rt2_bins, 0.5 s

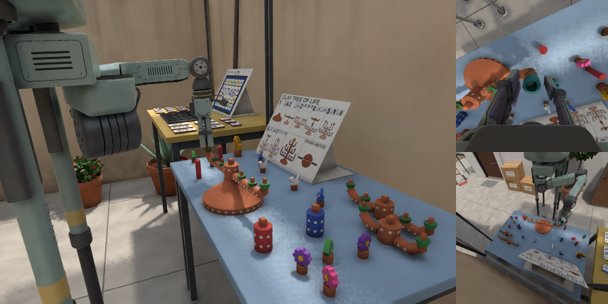R 523 319 157, 3 -2 -100, 37 93 -1, 47. Base. Camera 266 -641 408, 31 90 -29, 94 -34 -5

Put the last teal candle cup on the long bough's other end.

0 146 136 165 129 130 144 156 128 128 128
